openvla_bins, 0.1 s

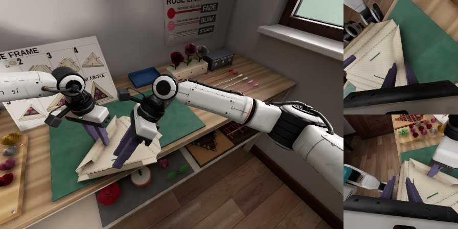R -160 130 457, -57 77 29, -26 -50 83, 37. L -262 97 572, 0 70 71, -97 -18 18, 28. Base. Head -6 46. Camera 1272, 0 -70 -72

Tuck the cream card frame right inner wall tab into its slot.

129 130 125 142 128 128 73 128 128 128 128 128 128 48 128 128 128 128 128
